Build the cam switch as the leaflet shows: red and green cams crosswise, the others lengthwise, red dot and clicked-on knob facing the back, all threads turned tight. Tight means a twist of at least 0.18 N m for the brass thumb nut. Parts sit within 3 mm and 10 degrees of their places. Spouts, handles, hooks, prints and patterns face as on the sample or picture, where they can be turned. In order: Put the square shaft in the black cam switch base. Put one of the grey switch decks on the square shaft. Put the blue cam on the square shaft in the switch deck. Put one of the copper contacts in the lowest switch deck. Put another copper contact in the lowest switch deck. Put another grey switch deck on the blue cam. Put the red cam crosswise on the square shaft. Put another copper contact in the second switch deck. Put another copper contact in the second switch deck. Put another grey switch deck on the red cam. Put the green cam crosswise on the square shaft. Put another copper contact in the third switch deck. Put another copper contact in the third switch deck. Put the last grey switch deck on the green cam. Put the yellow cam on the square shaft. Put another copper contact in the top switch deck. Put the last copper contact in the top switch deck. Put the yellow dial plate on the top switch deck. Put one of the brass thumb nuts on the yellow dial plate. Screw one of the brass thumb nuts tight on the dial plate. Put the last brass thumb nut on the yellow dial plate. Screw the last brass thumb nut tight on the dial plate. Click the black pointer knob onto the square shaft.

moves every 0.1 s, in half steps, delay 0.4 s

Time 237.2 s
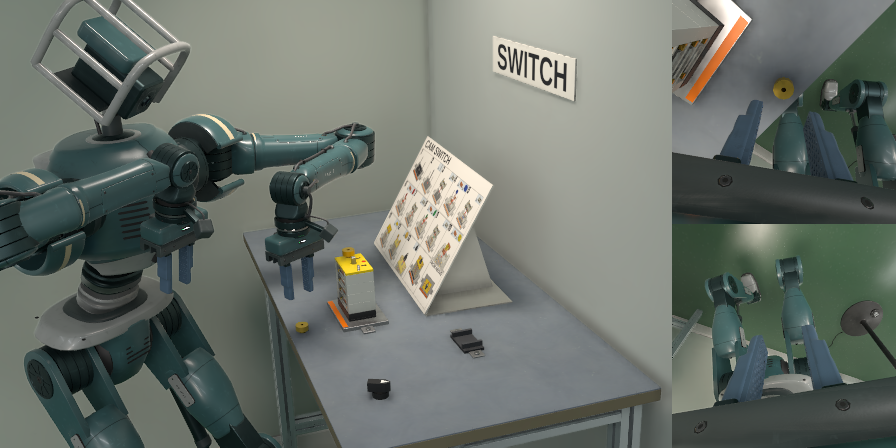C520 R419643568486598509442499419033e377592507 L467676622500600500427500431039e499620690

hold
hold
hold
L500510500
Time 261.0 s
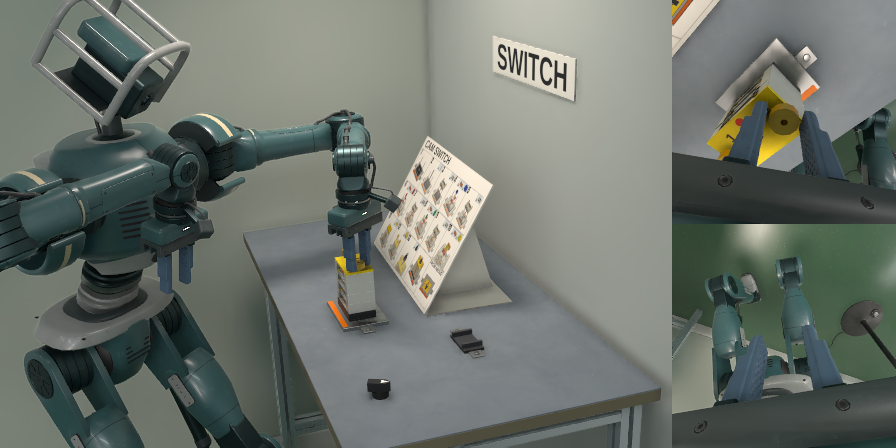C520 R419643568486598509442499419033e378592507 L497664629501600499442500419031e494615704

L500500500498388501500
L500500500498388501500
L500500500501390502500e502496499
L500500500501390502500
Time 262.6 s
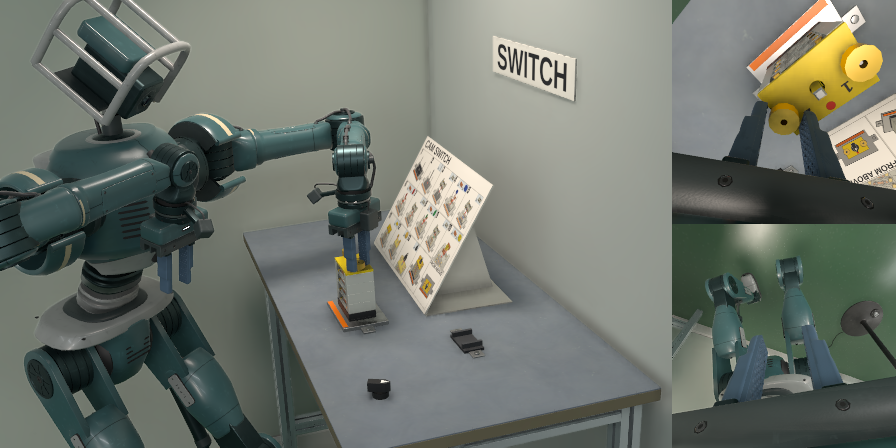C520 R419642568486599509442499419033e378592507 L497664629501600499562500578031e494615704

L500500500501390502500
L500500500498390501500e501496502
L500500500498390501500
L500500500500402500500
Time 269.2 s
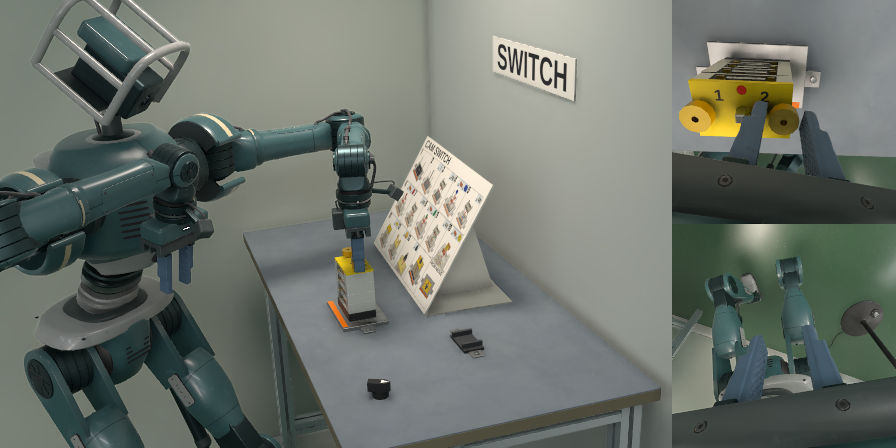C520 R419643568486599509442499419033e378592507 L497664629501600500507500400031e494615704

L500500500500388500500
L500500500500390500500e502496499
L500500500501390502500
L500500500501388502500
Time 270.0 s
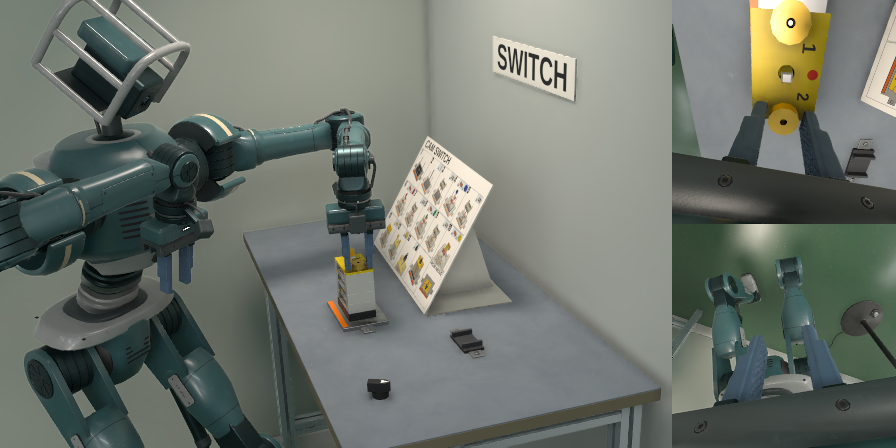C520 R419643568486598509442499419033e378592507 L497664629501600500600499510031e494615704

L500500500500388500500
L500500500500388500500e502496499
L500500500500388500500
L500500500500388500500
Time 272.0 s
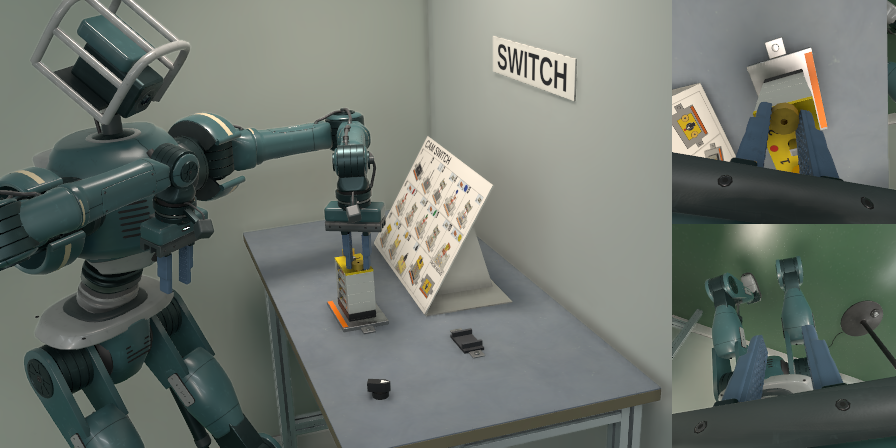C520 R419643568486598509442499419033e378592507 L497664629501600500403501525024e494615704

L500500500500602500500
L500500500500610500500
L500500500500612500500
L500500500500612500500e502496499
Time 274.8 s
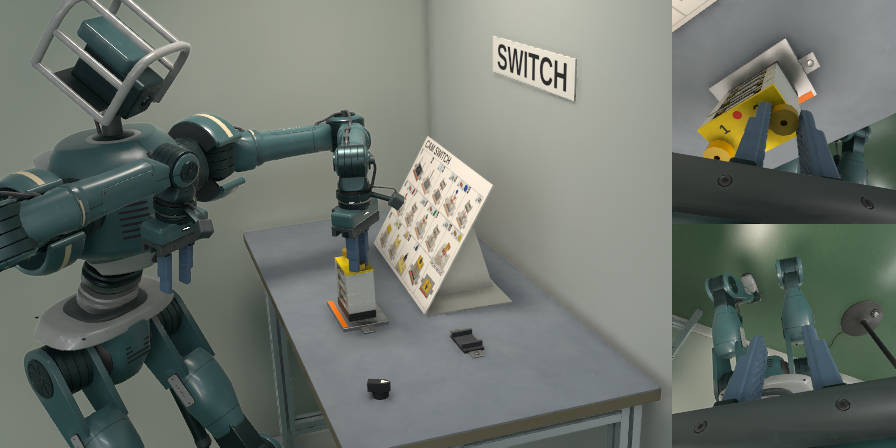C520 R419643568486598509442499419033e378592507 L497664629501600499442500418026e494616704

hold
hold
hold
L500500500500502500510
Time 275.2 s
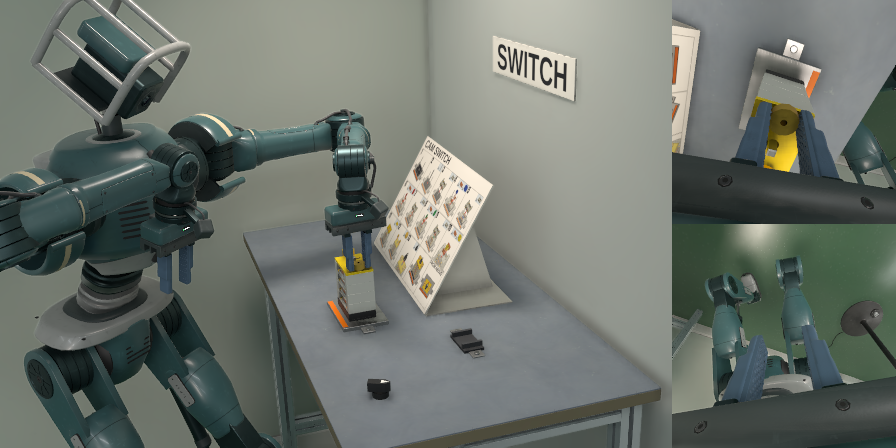C520 R419643568486599509442499419033e378592507 L497664629500600499405500470024e494615704

L500500500500502500508
hold
L500500500
L500500500500486500500
L500500500500458500500
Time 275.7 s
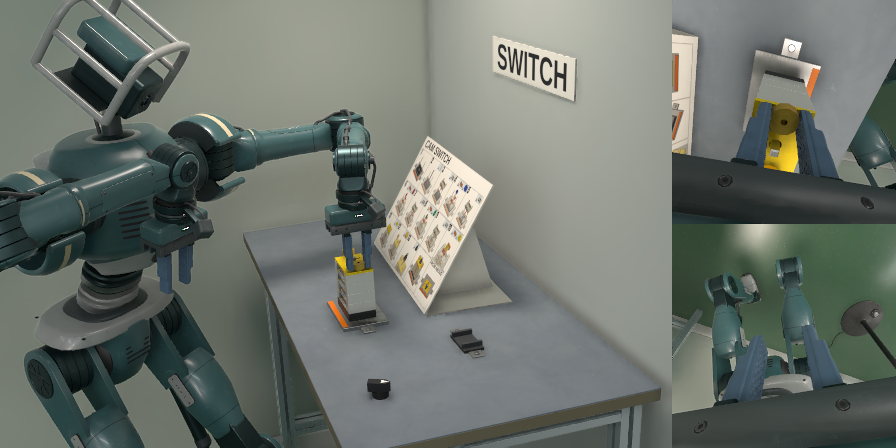C520 R419643568486599509442499419033e378592507 L497664629500600499404500473026e494615704

L500500500500432500500
L500500500500414500500
L500500500500404500500e501496502
L500500500500402500500
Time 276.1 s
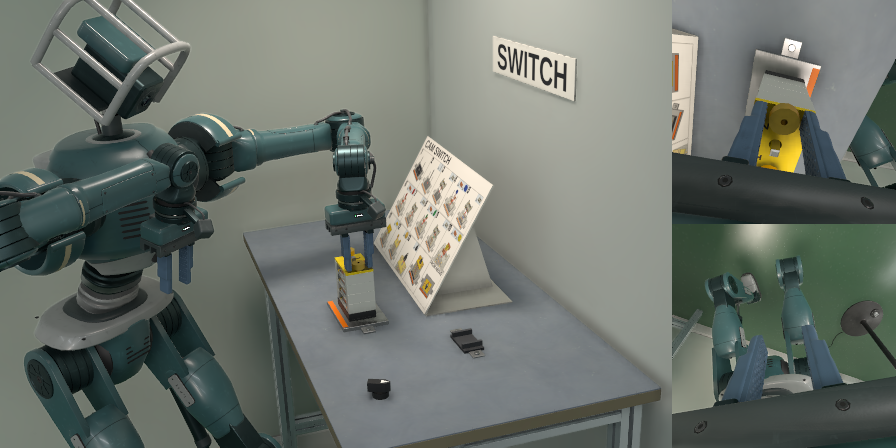C520 R419643568486598509442499419033e378592507 L497664629500600499405500470032e494615704

L500498500500400500500
L500500500500402500500
L500500500500406500500
L500500500500418500500e502494499
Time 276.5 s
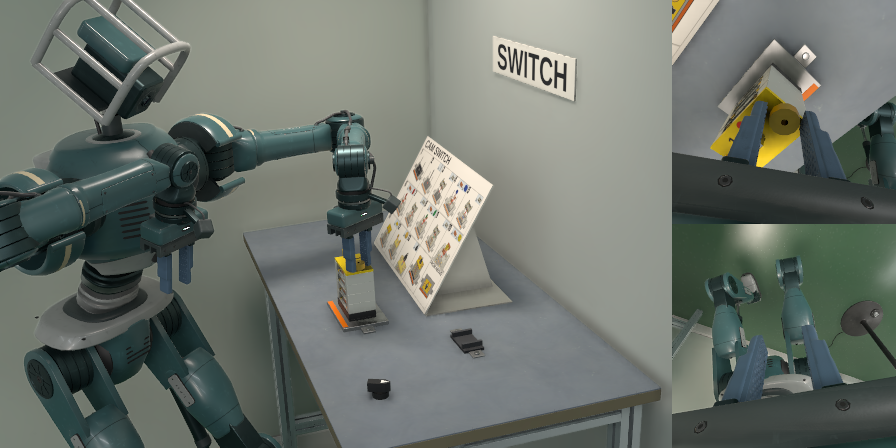C520 R419643568486598509442499419033e378592507 L497664629501600499436500423032e494616704

L500500500500442500500
L500500500500472500500
L500500500
hold
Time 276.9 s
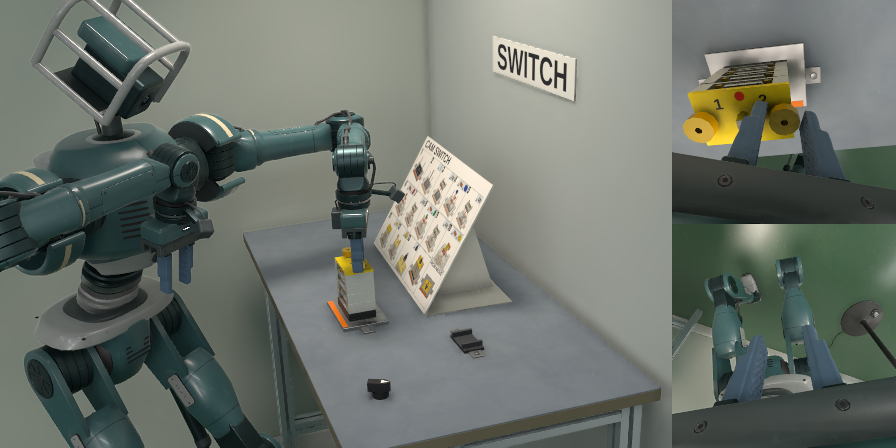C520 R419643568486598509442499419033e378592507 L497664629501600500500500400032e494616704

L500500500500500500468
hold
hold
L500500500
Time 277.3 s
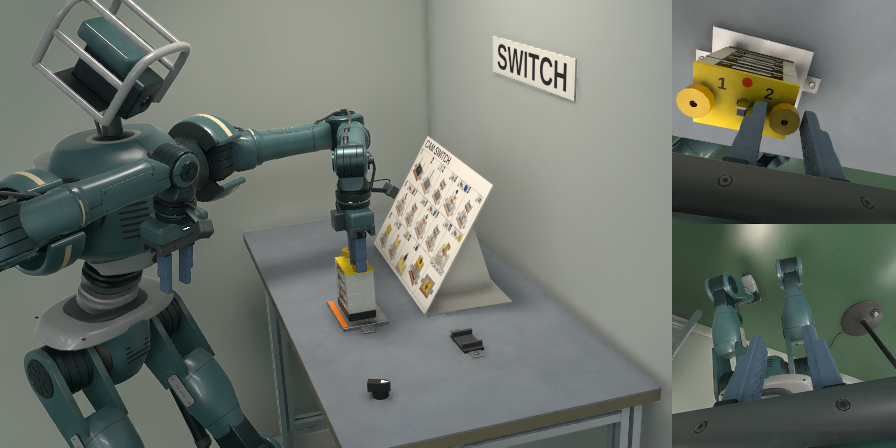C520 R419643568486598509442499419033e378592507 L497664629501600500527500404032e494615704

L500500500500514500500
L500500500500540500500
L500500500500566500500
L500500500500582500500
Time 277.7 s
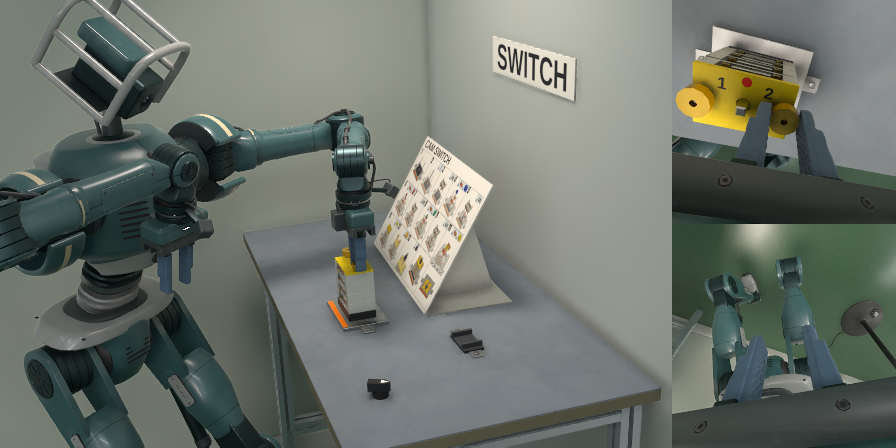C520 R419643568486598509442499419033e378592507 L497664629501600500527499404024e494615704

L500500500500584500500
L500500500500576500500
L500500500500556500500
L500500500500526500500
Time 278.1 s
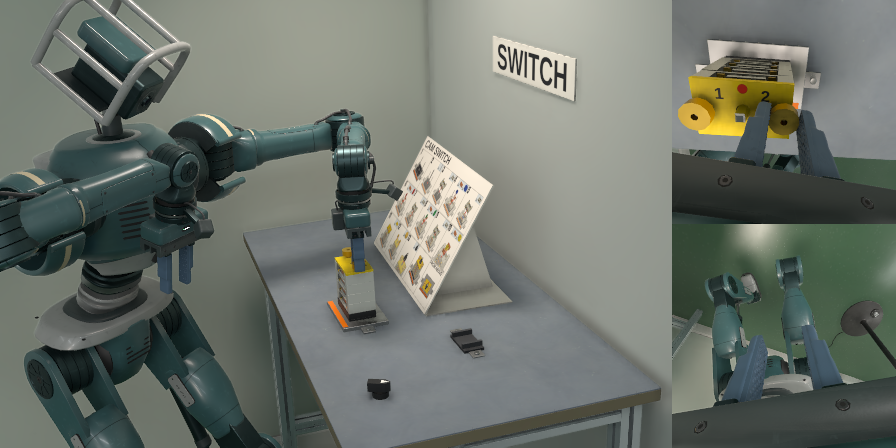C520 R419643568486598509442499419033e378592507 L497664629501600500503500400026e494615704

hold
hold
L500500500500516500500e501492502
L500500500500530500500
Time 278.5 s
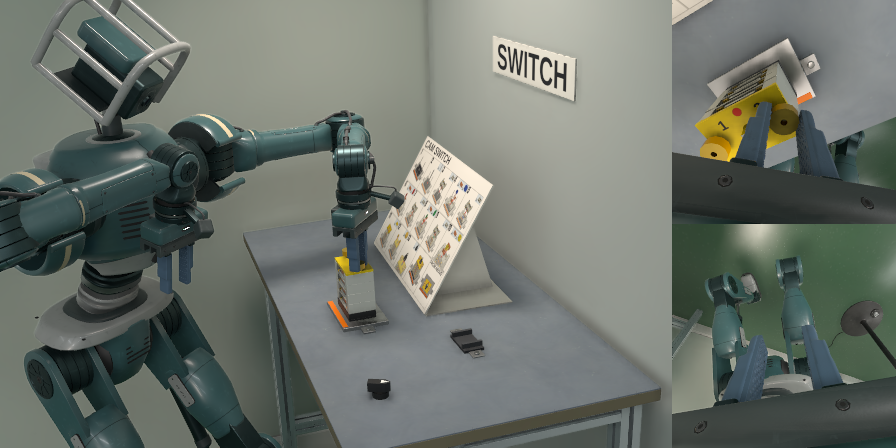C520 R419643568486598509442499419033e378592507 L497664629501600499453500412024e494616704

L500500500500536500500
L500500500500534500500
L500500500500524500500
hold
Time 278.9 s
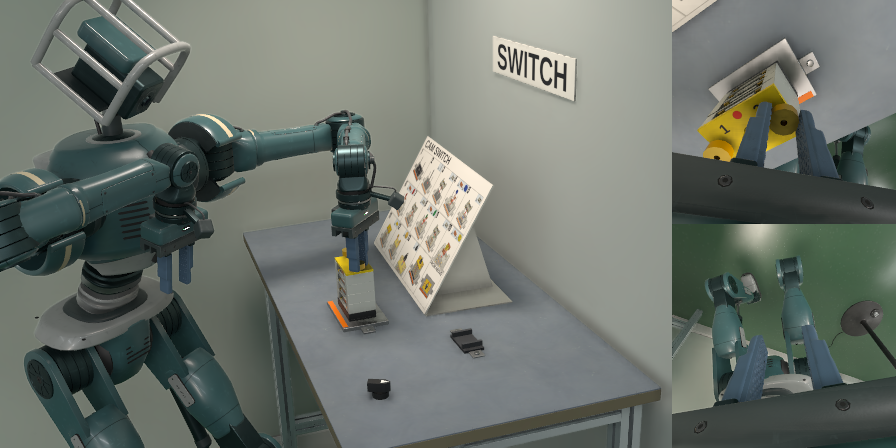C520 R419643568486599509442499419033e378592507 L497664629501600499449500414024e494615704

hold
L501500502500516500500
L500500500500528500500
L500500500500534500500
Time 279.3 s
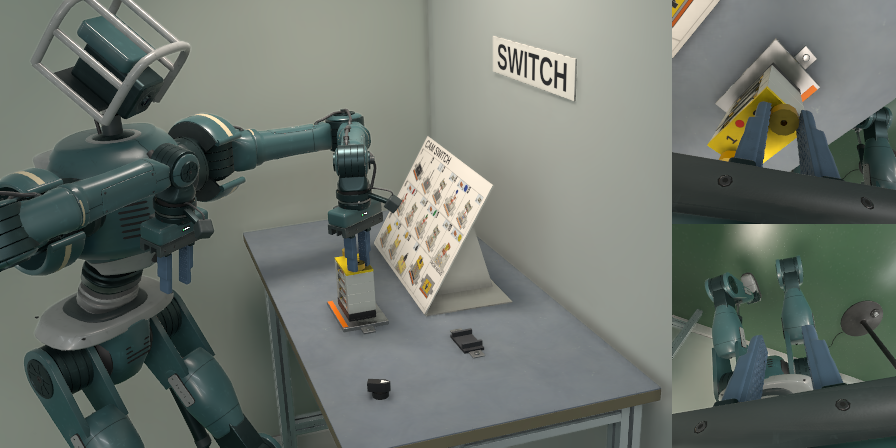C520 R419643568486598509442499419033e378592507 L497664629500600499432500427025e494615704

L500500500500534500500
L501500502500522500500
hold
L500500500500502500500
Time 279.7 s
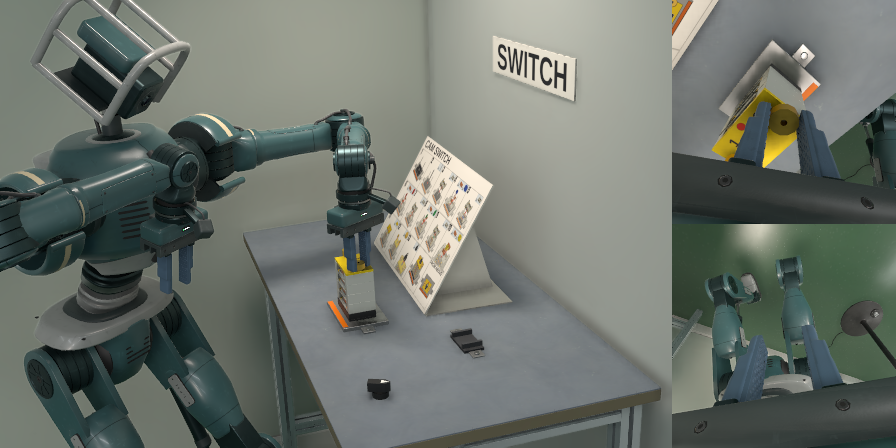C520 R419643568486598509442499419033e378592507 L497664629500600499425500434026e494615704

hold
L500500500500500500510
L500500500500500500506
hold
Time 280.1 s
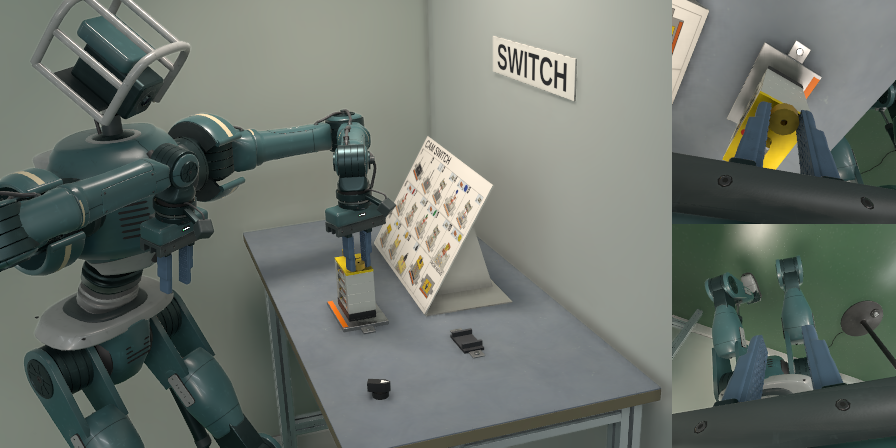C520 R419643568486598509442499419033e378592507 L497664629500600499416500446025e494615704

hold
L500498500
L500488500
L501474496
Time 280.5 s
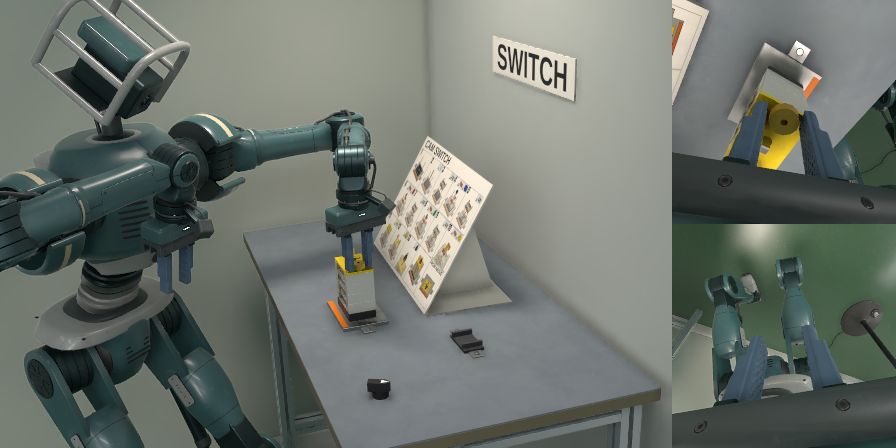C520 R419643568486598509442499419033e378592507 L497664629500600499415500447031e494616704

L501460483500494500497
L503458468500488500500
L507472439500480500500
L507492414500474500500e526488413
L508512391500466500500e525494390
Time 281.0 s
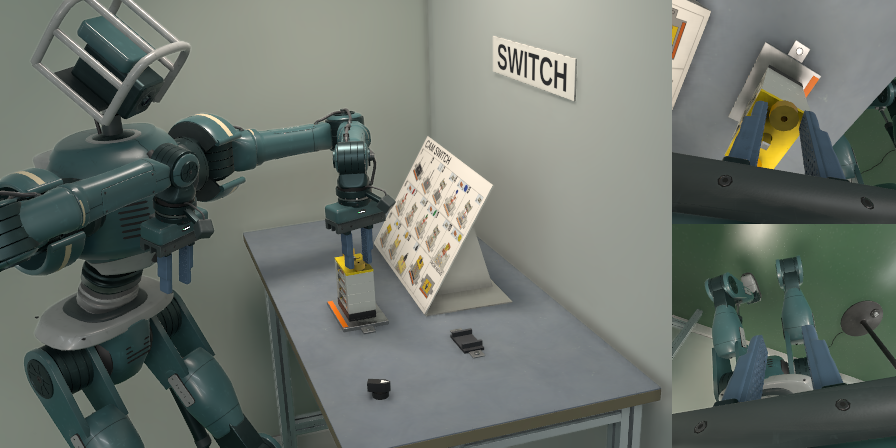C520 R419643568486598509442499419033e378592507 L497663629500600499415500447031e495615704

L509526380500460500500e518500382
L511540378500458500500
L511548379499458498500
L509552380499458498500
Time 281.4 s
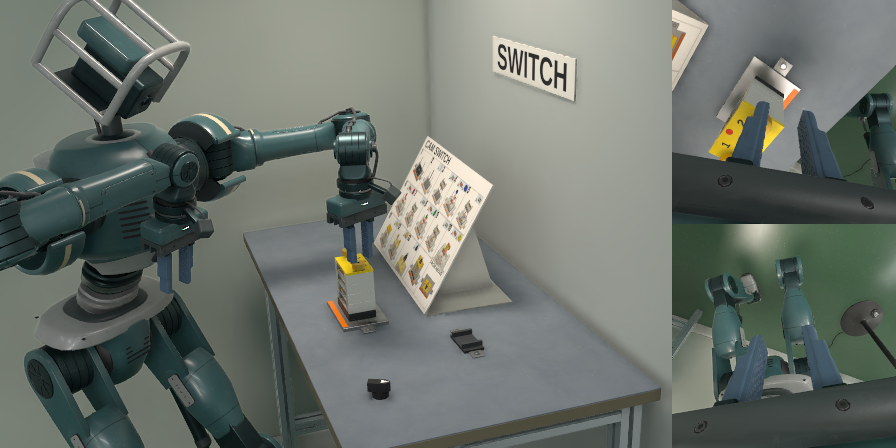C520 R419643569486599509442499419033e378592507 L498656617500600499423500436028e499612692

L509554380498458501500
L511552384498460501500
L510552390498462499500
L507552412499470498500
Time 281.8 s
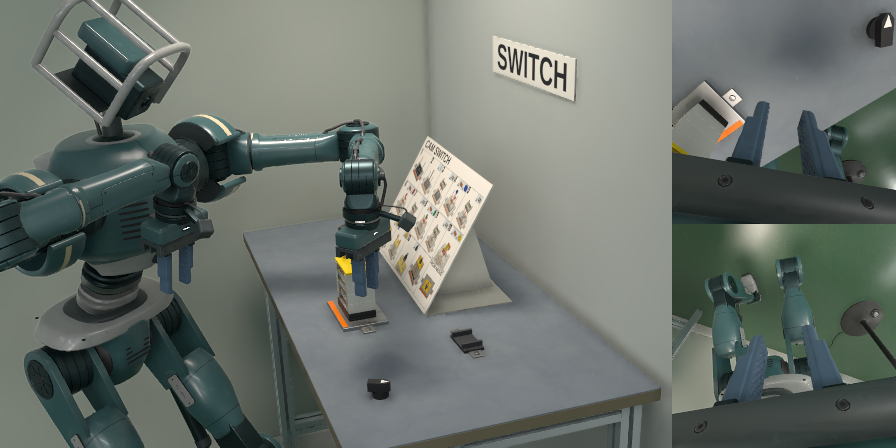C520 R419643568486599509442499418033e378593507 L500663592500600500445500417028e501614667

L506552438499478498500
L505546467
L504536486498496499500
L501520498
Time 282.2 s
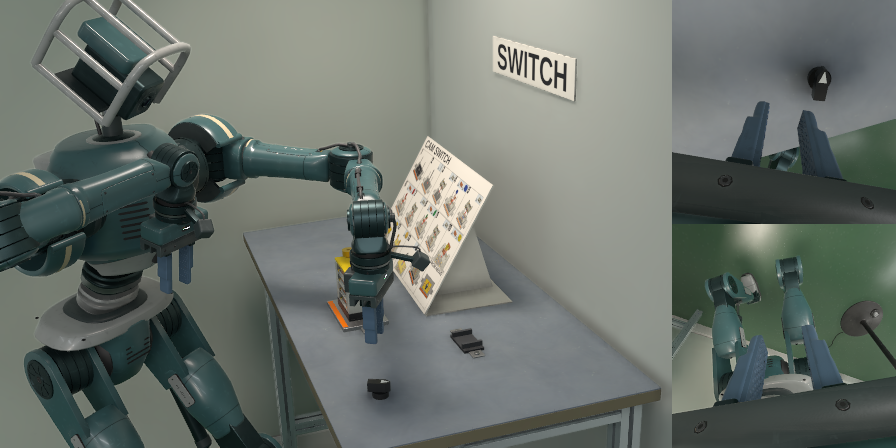C520 R419643568486599509442499418033e378593507 L502673568500600500471500404028e495619643

hold
L500502500500500500500
hold
hold
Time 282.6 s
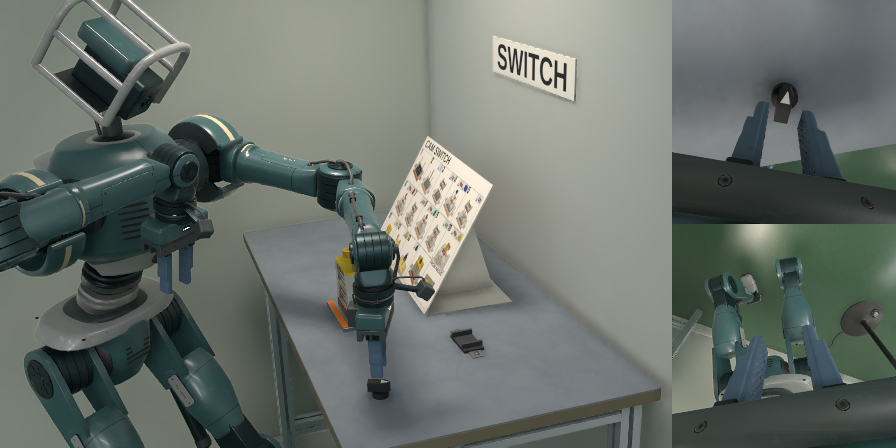C520 R419643568486599509442499418033e378593507 L503681559501600500481500402028e490624633

L502510501
L502522501500498500500e498504494
L502532501
L500532500
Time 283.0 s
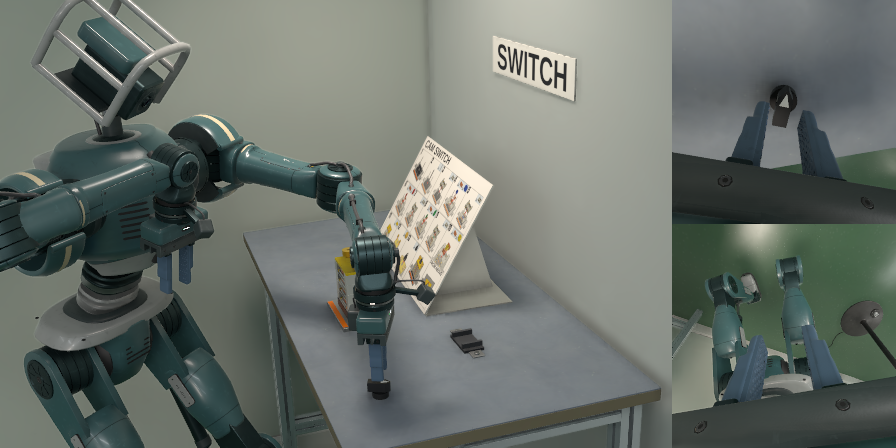C520 R419643568486598509442499419033e377593507 L503683559501600499481499402028e490624633

L498526501
L500514500
hold
L500502500
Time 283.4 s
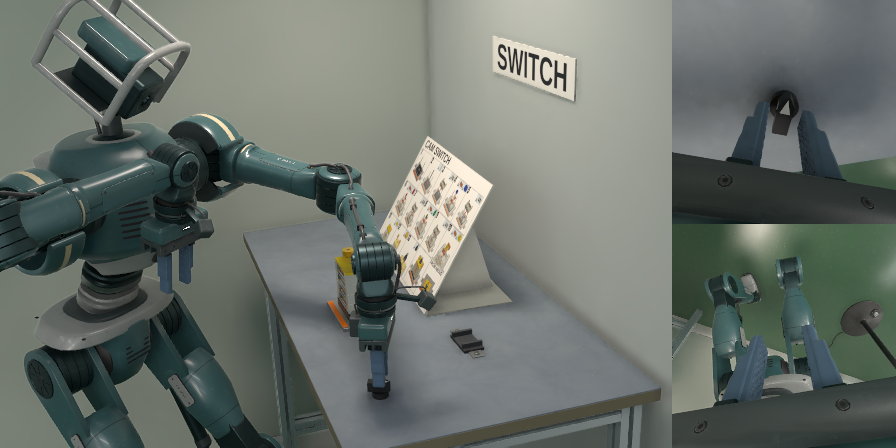C520 R419643568486598509442499419033e378592507 L503687559501600499482499402028e489625633

hold
hold
L500498500501500502472
hold
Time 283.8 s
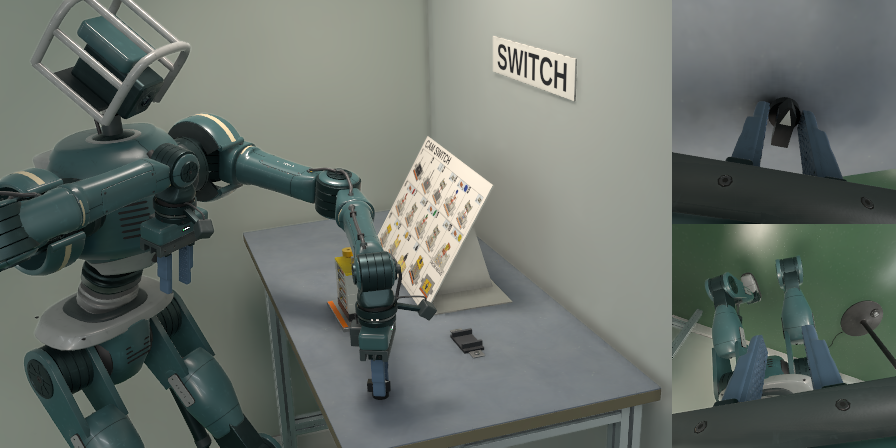C520 R419643568486598509442499419033e378592507 L503690559501600499482499402028e489627633

hold
hold
hold
hold
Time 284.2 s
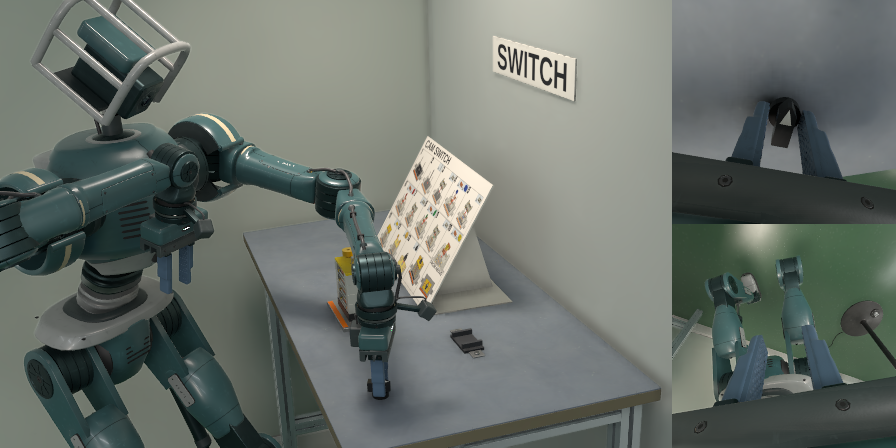C520 R419643568486598509442499419033e378592507 L503690559500600499482499402027e489628633

L500498500
L500488500
L501472502
L500446506
L499428517502496499500
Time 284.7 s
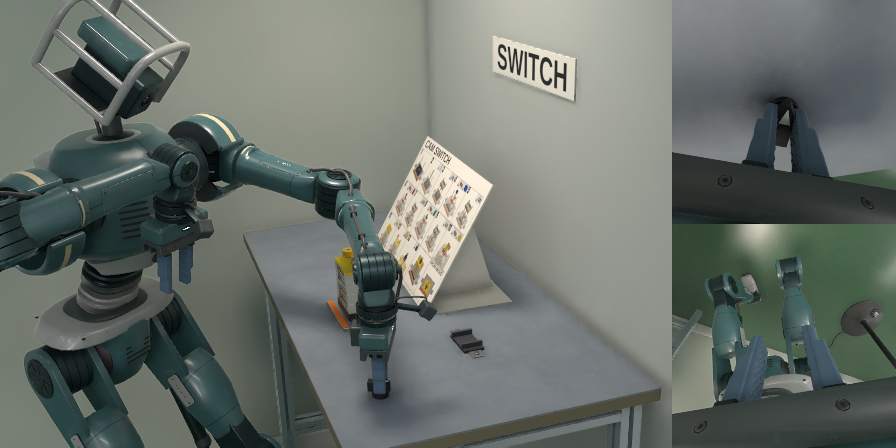C520 R419643568486598509442499419033e378592507 L503690559500600499482499402014e489627633

L496428543502492499500
L492438569500488500500e539468578
L490446597500484500500e542470604
L488448612501482502500e536472612
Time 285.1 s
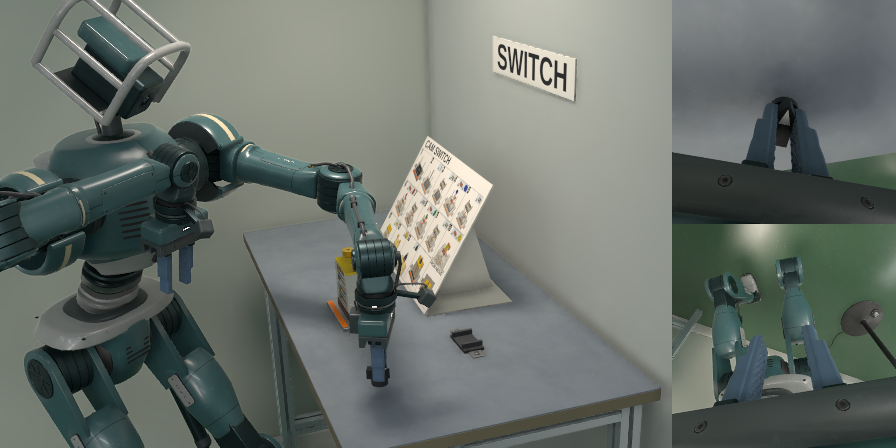C520 R419643568486598509442499419033e378592507 L503682560500600499482499402014e490625634

L487450621501480502500
L487450623501480502500
L487450623502480501500
L487450623502480501500
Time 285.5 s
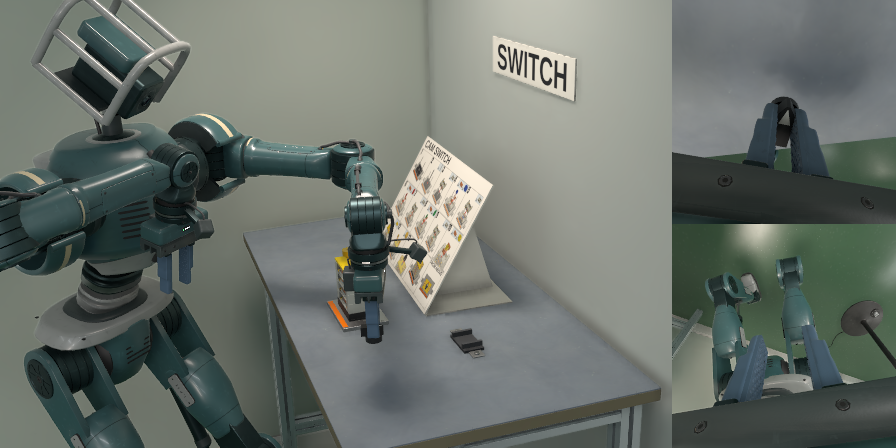C520 R419643568486598510442499419033e378592507 L501670576501600499492500400014e497618648

L486454626502480501500
L486462626501480502500
L487472621501480502500
L488482612502482501500e462490608
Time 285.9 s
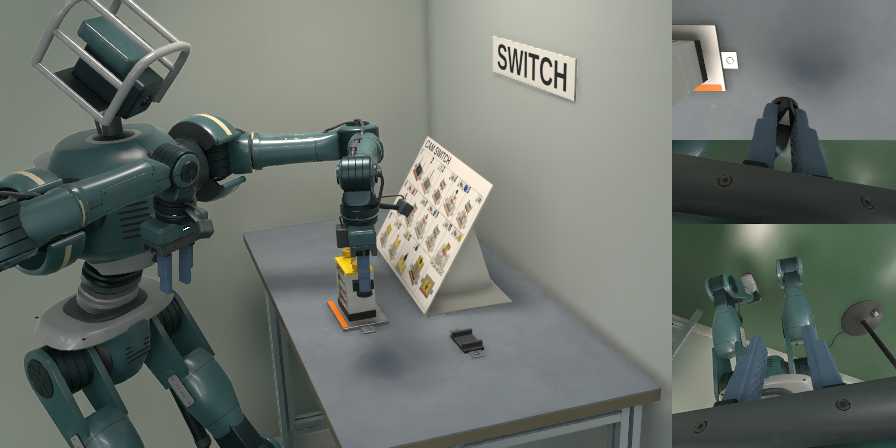C520 R419643568486598510442499419033e377592507 L499659601501600499506499400014e501614673

L490498591502486501500
L493510565501490502500
L497522537501494502500
L498526515
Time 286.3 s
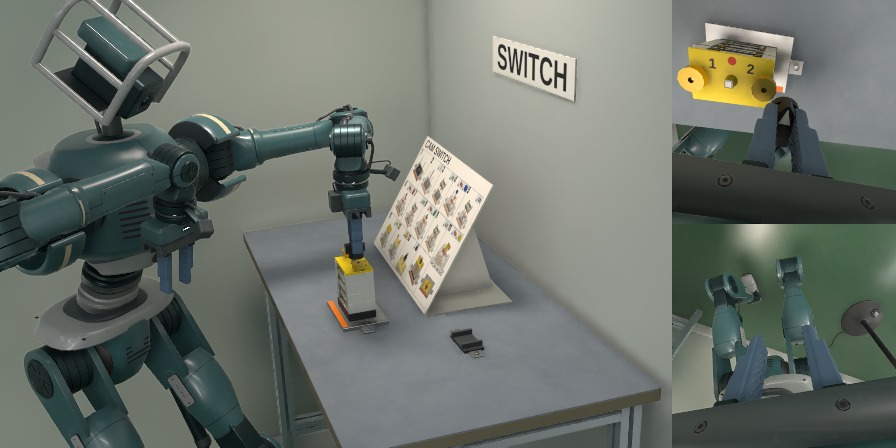C520 R419643568486598510442499419033e377592507 L496652626501600499520499402014e497612698

L499518504
hold
hold
hold
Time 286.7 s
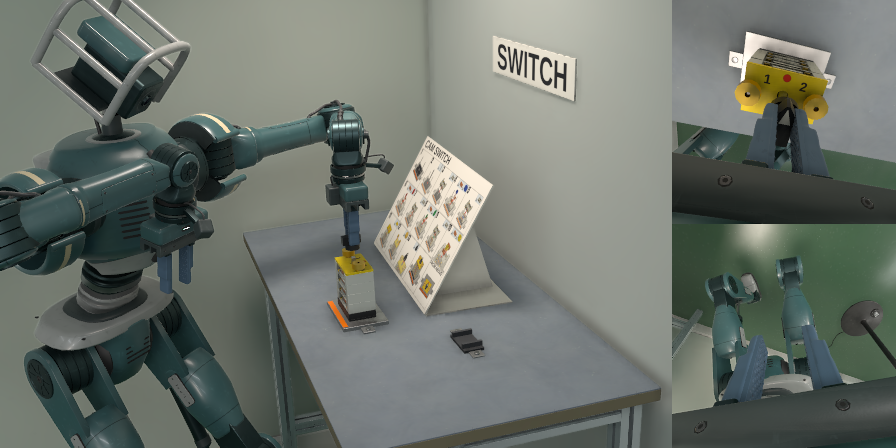C520 R419643568486598509442499419033e378592507 L494655638500600500526500403014e490612712

L502502499
L501504498
L501510498
L500514500
L500514500
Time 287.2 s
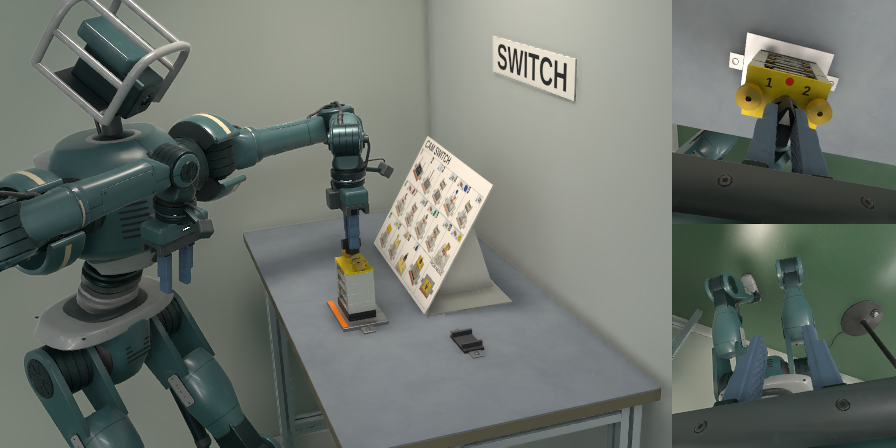C520 R419643568486598509442499419033e378592507 L494656638500600500526500403014e490613713

L500512500
L500512500
L500512500
L500510500
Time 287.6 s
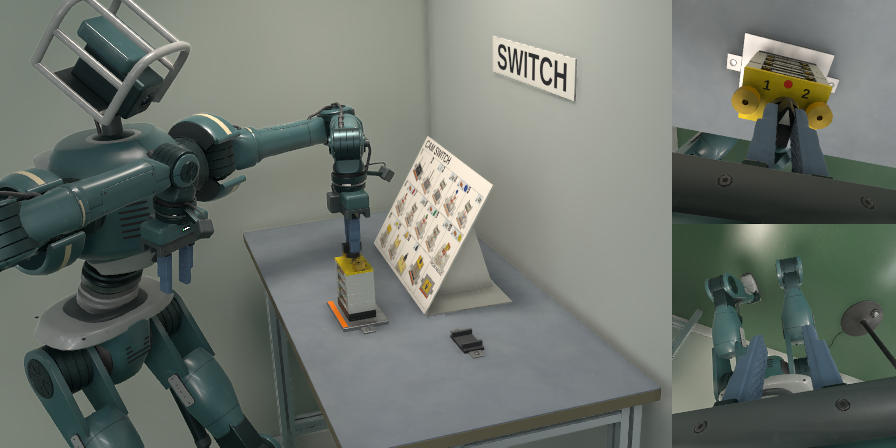C520 R419643568486598509442499419033e378592507 L494659638500600500526500403014e490613713

L500508500
hold
hold
L500508500
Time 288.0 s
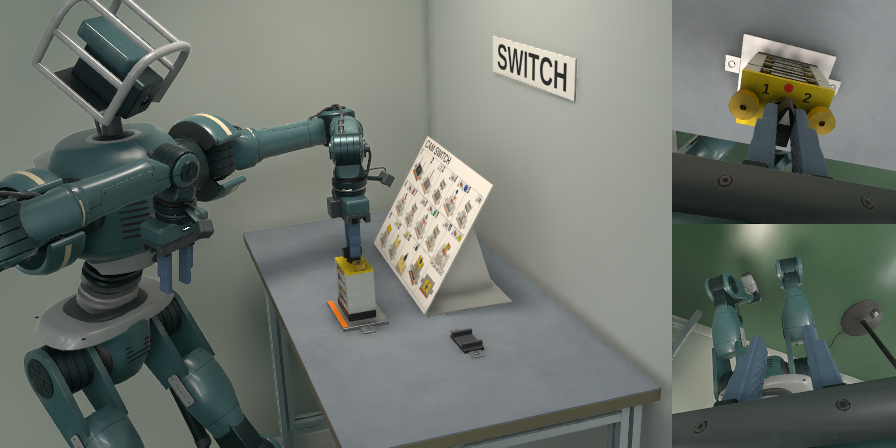C520 R419643568486599509442499419033e378592507 L494661638500600500526500403014e490614713

L500514500
L500518500
L500524500
L500530500
L500534500
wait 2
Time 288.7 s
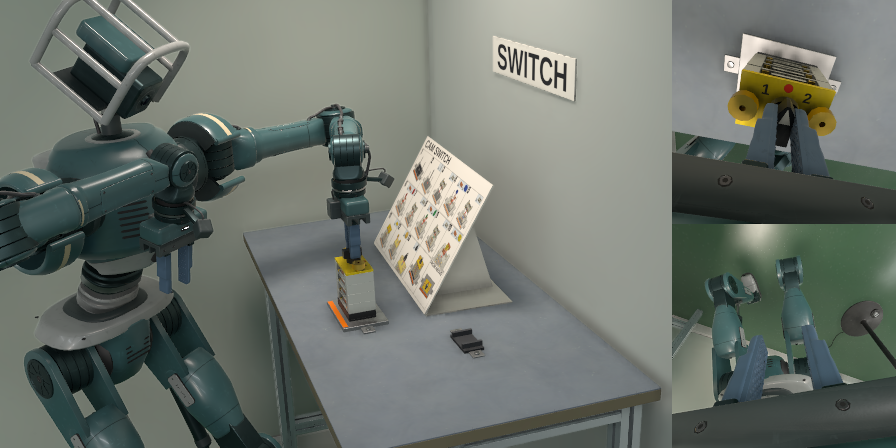C520 R418643568486599509442499419033e378592507 L494661638500600500526499403014e490614713

hold
L500524500
L500514500
L500506500
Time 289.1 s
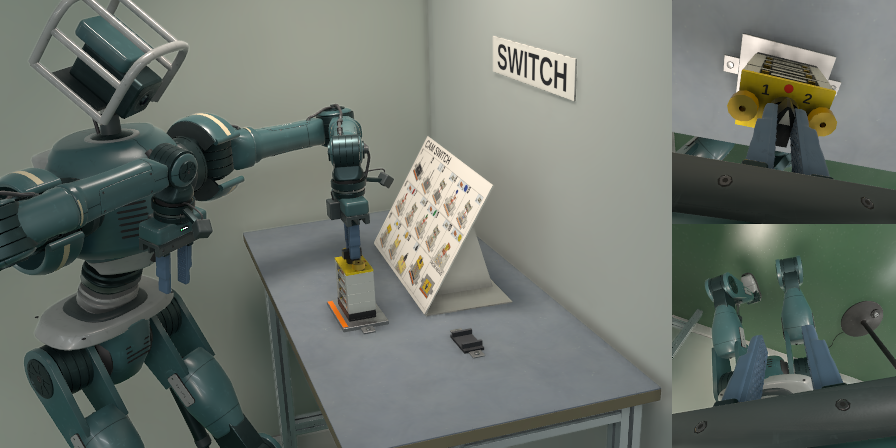C520 R418643569486599509442499418033e378592507 L494662638501600499526499403014e490614713

L500498500
hold
hold
hold
hold
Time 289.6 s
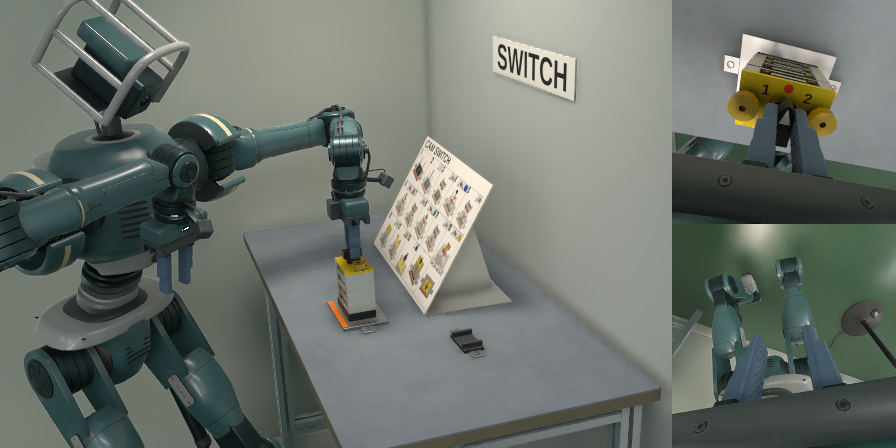C520 R419643568486599509442499419033e378592507 L494662638500600500526499403014e490615713

L500498500501500502510
L500498500501500502507
L500498500
hold
L500494500
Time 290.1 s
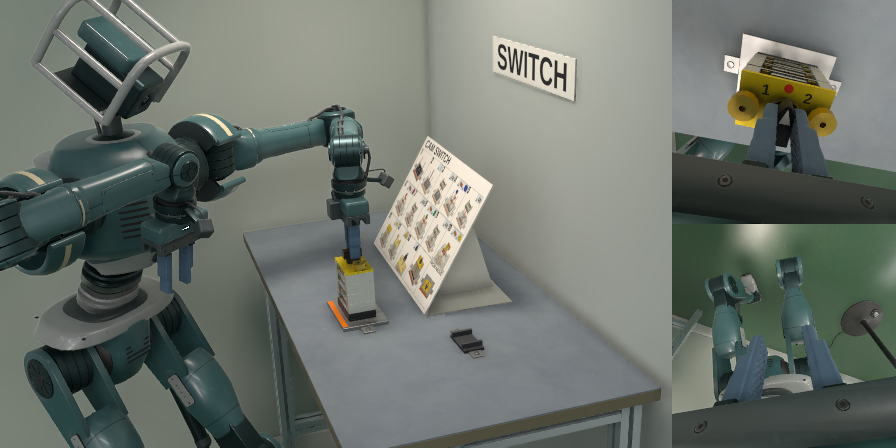C520 R419642568486599509442499419033e378592507 L494662638500600500526500403014e490614713

L500486500
L500468500
L500448500
L500432500
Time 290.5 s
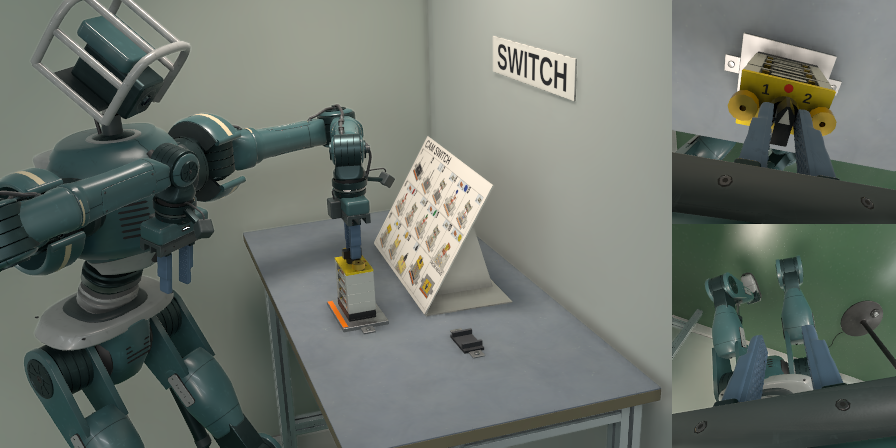C520 R419643568486598509442499419033e378592507 L494661638499600500526500403021e490614713

L500428500
L500438500
L500456500
L500476500
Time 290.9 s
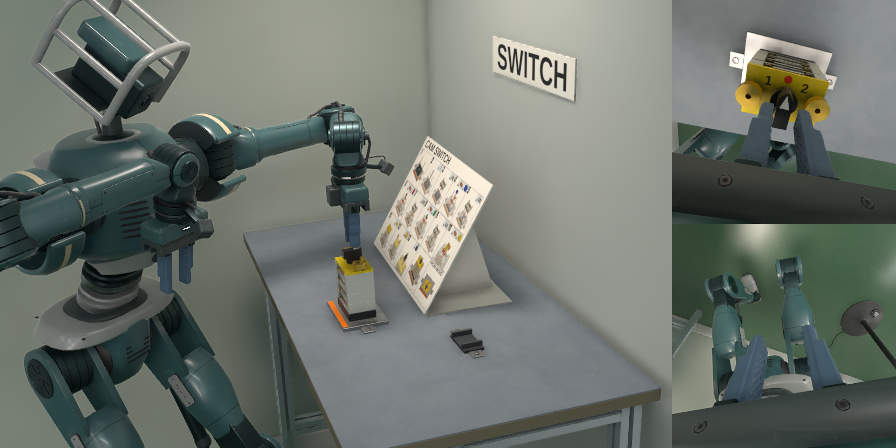C520 R419643568486598509442499419033e378592507 L494653638500600500526500403021e490613712

hold
hold
hold
hold
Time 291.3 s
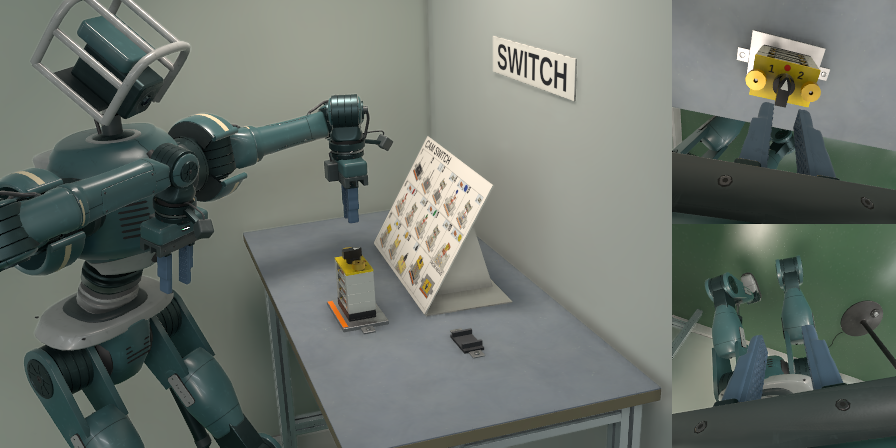C520 R419643568486598509442499419033e378592507 L494641638499600500526500403021e491609710

hold
hold
hold
hold
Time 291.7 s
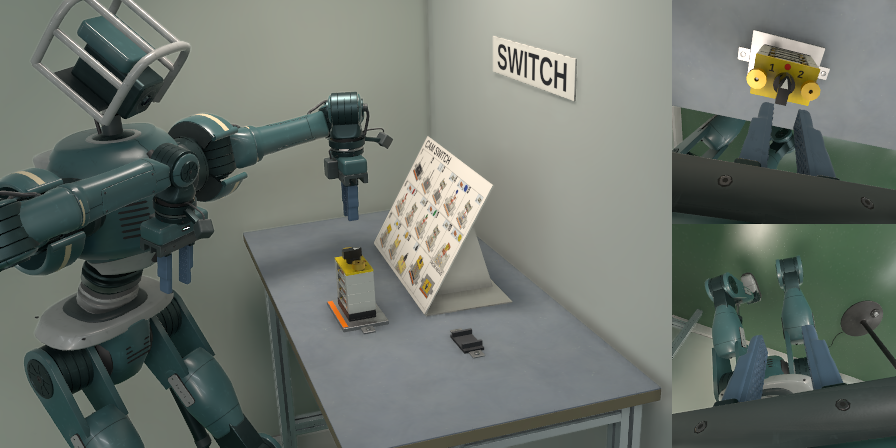C520 R419643568486598509442499419033e378592507 L494641638499600500526500403021e491609710

hold
hold
hold
hold
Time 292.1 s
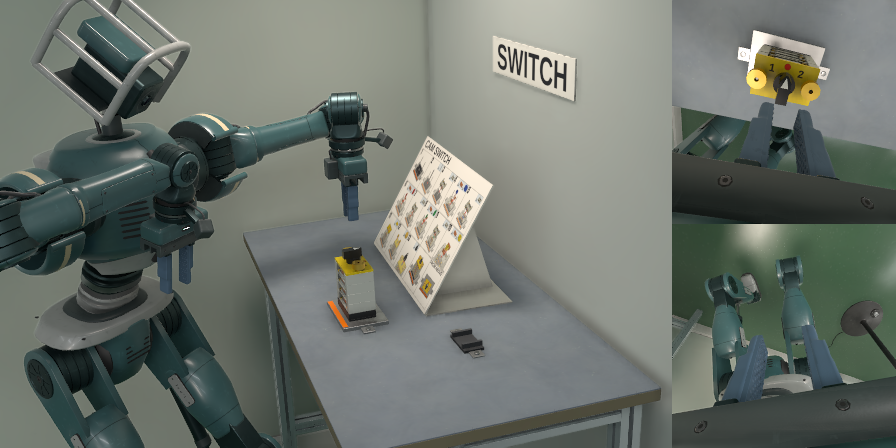C520 R419643568486598509442499419033e378592507 L494641638499600500526500403021e491609710

done
